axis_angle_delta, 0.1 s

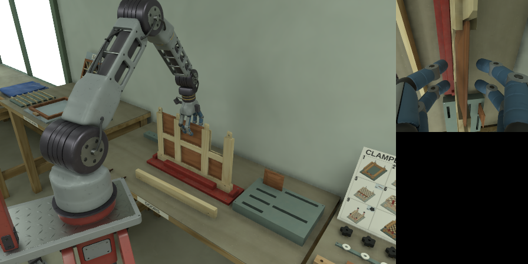R 513 -511 267, 5 -12 -99, 42 -90 13, 41, tips 18 -28 147, 18 29 147, -18 28 147, -18 -28 147. Base. Camera -582 21 872, 79 -41 -45, -45 -89 1

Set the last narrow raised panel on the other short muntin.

position: 0.0 0.0 0.0; gripper: 4.5; thumb: 0.0 -0.2 0.0; index: 0.0 0.1 0.0; middle: 0.0 0.2 0.0; ring: 0.0 -0.3 0.0
base: 0.0 0.0 0.0
